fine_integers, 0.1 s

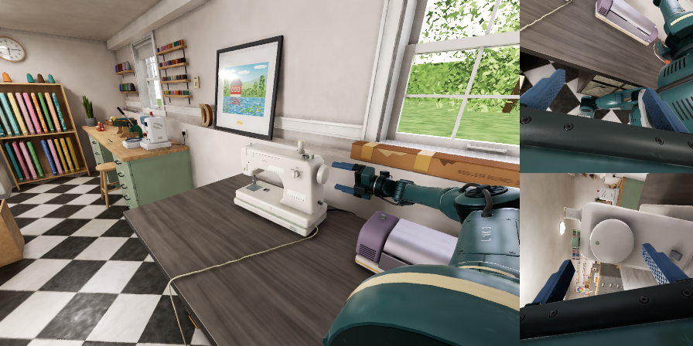R 412 -769 256, 100 3 -4, -2 -39 -92, 96. L 386 80 335, -28 -85 -45, -93 14 33, 110. Camera 96 -65 543, 67 -65 -36, -70 -71 0
41187,-76884,25568,-15401,9865,-14572,9601,38625,8005,33530,15119,-14284,5408,11000

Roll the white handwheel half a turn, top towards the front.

41014,-78085,26308,-15132,9181,-14478,9601,38635,8005,33523,15113,-14285,5401,11000
